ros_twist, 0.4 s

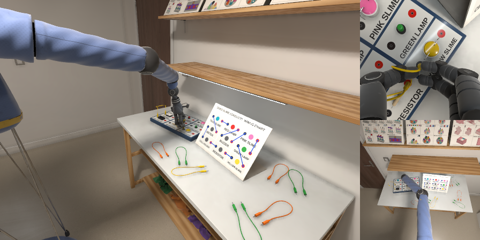R 1004 -319 61, 10 -25 -96, -94 -35 0, 0, tips 0 -13 159, 15 11 159, -15 7 158. Base. Camera -35 -1016 691, 74 52 -42, 57 -82 1

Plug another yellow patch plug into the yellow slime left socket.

twist: {linear: {x: -0.008, y: 0.000, z: -0.018}, angular: {x: 0.00, y: 0.00, z: 0.00}}
gripper: {position: 0.000}
thumb: {thumb_x: 0.000, thumb_y: 0.000, thumb_z: 0.000}
index: {index_x: 0.000, index_y: 0.000, index_z: 0.000}
middle: {middle_x: 0.000, middle_y: 0.000, middle_z: 0.000}
cmd_vel: {linear: {x: 0.000, y: 0.000}, angular: {z: -0.002}}
